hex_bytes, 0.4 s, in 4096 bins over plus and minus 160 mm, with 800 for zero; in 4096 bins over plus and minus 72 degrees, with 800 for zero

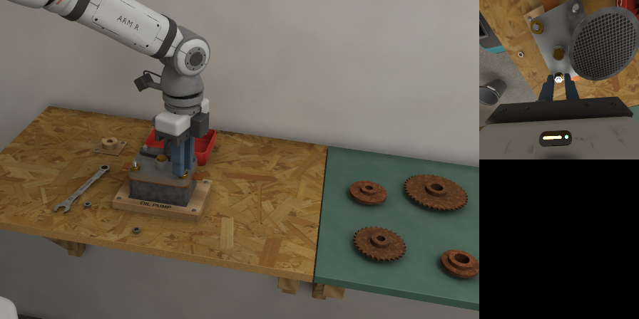R -71 583 897, 0 100 0, 45 0 89, 20. Camera 685, 3 53 85, 100 -6 0

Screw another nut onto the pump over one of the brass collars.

7FE7F58038018045D9EA9
